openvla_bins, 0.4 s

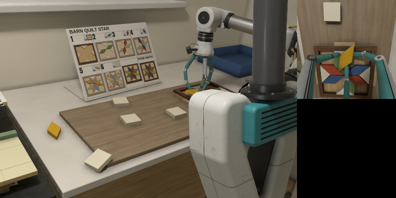R 203 -38 1250, -8 93 35, -10 -35 93, 45, tips 0 -28 199, 26 15 199, -25 15 199. Base. Camera 1316, 7 -91 -41

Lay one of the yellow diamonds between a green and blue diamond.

132 130 139 127 114 124 44 128 128 128 128 128 128 128 128 128 128 128 128
